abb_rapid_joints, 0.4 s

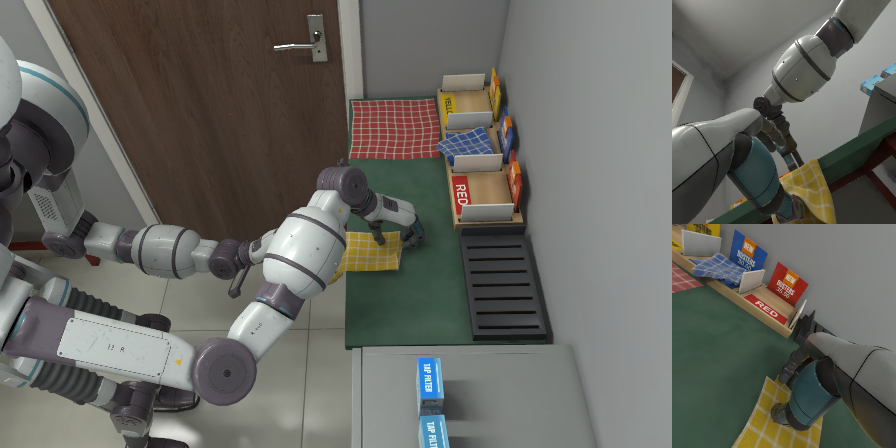R joints 83 5 -63 81 20 -85 59, 806 180 21, -2 0 -100, 100 3 -2, 36, tips 21 27 154, 29 83 154, 6 85 154. L joints 7 7 -8 112 18 26 -16, 611 156 -2, 98 -4 -21, -21 2 -98, 93, tips 21 -1 153, 30 -114 155, 6 -114 154. Torso joints 426. Base. Camera 781 -648 1125, -8 62 -78, 100 3 -8
T_ROB_R: MoveAbsJ [83.1,5.0,-63.5,81.4,19.8,-85.0,59.0], vmax, fine, tool0;
T_ROB_R: g_MoveTo 36.0;
T_ROB_R: Set_thumb [21.4,27.4,153.5];
T_ROB_R: Set_index [29.3,82.7,154.1];
T_ROB_R: Set_middle [6.1,85.0,154.1];
T_ROB_L: MoveAbsJ [7.1,6.5,-7.8,111.6,17.7,25.6,-16.2], vmax, fine, tool0;
T_ROB_L: g_MoveTo 92.6;
T_ROB_L: Set_thumb [21.3,-1.2,153.2];
T_ROB_L: Set_index [30.1,-114.2,154.6];
T_ROB_L: Set_middle [5.5,-114.3,154.4];
Set_torso [425.9];
Set_base [0.0,0.0,0.0];

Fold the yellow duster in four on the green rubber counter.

T_ROB_R: MoveAbsJ [83.6,4.2,-63.2,78.6,19.7,-83.1,58.1], vmax, fine, tool0;
T_ROB_R: g_MoveTo 34.7;
T_ROB_R: Set_thumb [21.7,30.4,153.2];
T_ROB_R: Set_index [29.4,86.4,154.8];
T_ROB_R: Set_middle [6.1,85.5,154.1];
T_ROB_L: MoveAbsJ [7.2,6.6,-7.8,111.5,17.7,25.6,-16.2], vmax, fine, tool0;
T_ROB_L: g_MoveTo 92.2;
T_ROB_L: Set_thumb [21.4,-1.9,153.9];
T_ROB_L: Set_index [30.3,-114.0,155.0];
T_ROB_L: Set_middle [5.5,-113.8,154.3];
